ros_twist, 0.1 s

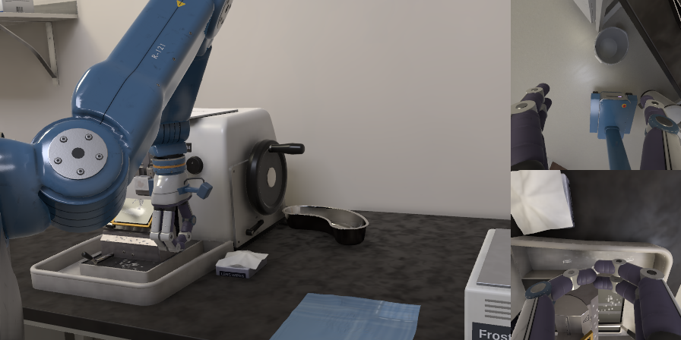R 518 -397 60, 1 -1 -100, -74 68 -1, 0, tips 0 -8 128, 12 6 130, -12 4 129. L 659 225 98, 0 0 -100, 0 -100 0, 126, tips 0 75 145, 12 -74 147, -12 -74 147. Camera -579 -203 416, 93 -30 -19, -32 -95 -6

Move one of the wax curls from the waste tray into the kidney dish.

right_twist: {linear: {x: -0.028, y: -0.172, z: 0.029}, angular: {x: -0.17, y: -0.11, z: 0.33}}
right_gripper: {position: 0.000}
right_thumb: {thumb_x: 0.000, thumb_y: 0.000, thumb_z: 0.000}
right_index: {index_x: 0.000, index_y: 0.000, index_z: 0.000}
right_middle: {middle_x: 0.000, middle_y: 0.000, middle_z: 0.000}
left_twist: {linear: {x: 0.000, y: 0.000, z: 0.000}, angular: {x: 0.00, y: 0.00, z: 0.00}}
left_gripper: {position: 0.126}
left_thumb: {thumb_x: 0.000, thumb_y: 0.000, thumb_z: 0.000}
left_index: {index_x: 0.000, index_y: 0.000, index_z: 0.000}
left_middle: {middle_x: 0.000, middle_y: 0.000, middle_z: 0.000}
